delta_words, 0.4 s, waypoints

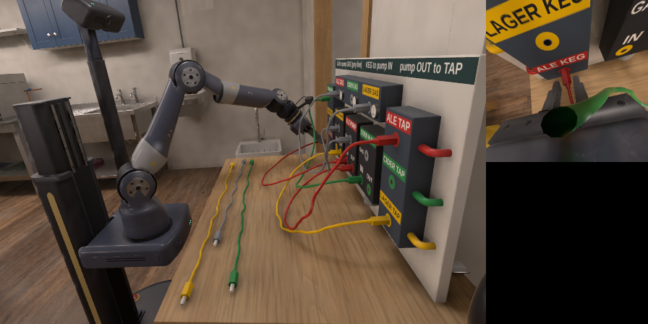R 265 298 1003, 70 71 -6, -10 0 -100, 26. Base. Camera 404, -3 34 94, 99 10 0

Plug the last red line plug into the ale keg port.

R left 84 up 10 away 8 ccw 11 open 5
